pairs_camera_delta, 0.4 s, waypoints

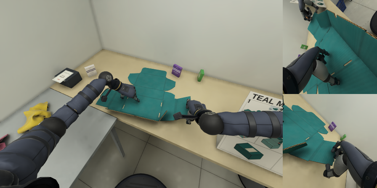R 234 101 602, 3 50 86, 16 -86 49, 29, tips 17 16 107, 16 77 108, 6 44 74, -10 40 66, -21 39 60. L -67 34 752, 9 41 91, -97 -19 18, 67, tips 16 10 123, 15 -99 125, 6 -44 74, -10 -40 66, -21 -39 60. Base. Head 6 49. Camera 603, 0 -66 -75

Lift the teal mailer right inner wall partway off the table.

R: position x=-25 y=-30 z=-16 rotation rx=+2.2 ry=-2.2 rz=-3.1 grip=-2 thumb thumb_x=+0 thumb_y=+1 thumb_z=-1 index index_x=+0 index_y=+0 index_z=+0 middle middle_x=+0 middle_y=+0 middle_z=+0 little little_x=+0 little_y=+0 little_z=+0 | L: position x=-4 y=+14 z=+12 rotation rx=-1.2 ry=-0.1 rz=+1.3 grip=-15 thumb thumb_x=+3 thumb_y=-3 thumb_z=+1 index index_x=+7 index_y=+8 index_z=+2 middle middle_x=+0 middle_y=+0 middle_z=+0 ring ring_x=+0 ring_y=+0 ring_z=+0 little little_x=+0 little_y=+0 little_z=+0 | base forward=+0 left=+0 turn_left=+0.0 | head pan=-0.1 tilt=-0.2
